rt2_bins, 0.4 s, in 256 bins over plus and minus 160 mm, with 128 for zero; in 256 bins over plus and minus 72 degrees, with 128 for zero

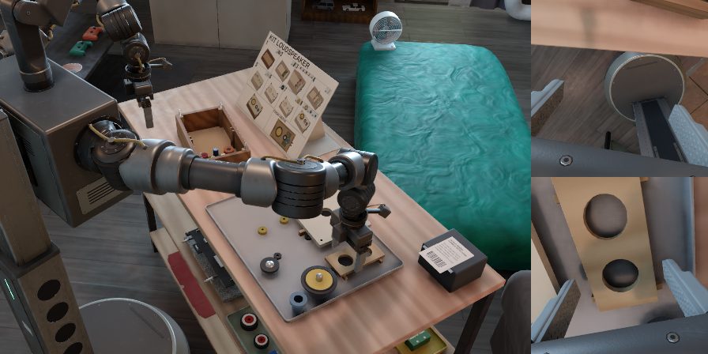R 450 -603 842, 0 0 -100, -30 -95 0, 86. L 370 90 1002, 0 0 -100, -45 -89 0, 110. Base. Camera -399 -1089 1892, 57 52 -64, 68 -74 1

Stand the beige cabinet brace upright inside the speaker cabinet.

0 128 128 118 128 128 128 55 128 128 128 128 128 128 0 128 128 128
